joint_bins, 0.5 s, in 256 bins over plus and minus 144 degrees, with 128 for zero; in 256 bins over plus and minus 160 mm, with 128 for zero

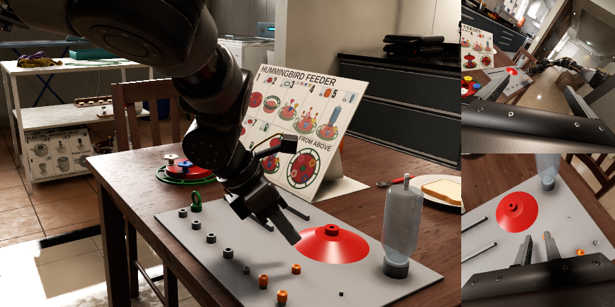R joints 73 71 -105 102 -39 -42 -38, 516 -559 78, 49 -33 -81, -55 -83 0, 24. L joints 37 38 -13 129 -58 14 -82, 443 97 411, 11 -99 -7, -92 -13 36, 110. Torso joints 762. Base. Camera -30 -921 422, 71 63 -31, 67 -75 0

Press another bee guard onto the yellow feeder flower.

128 128 127 127 129 128 128 57 128 128 128 128 128 128 128 255 128 128 128 128
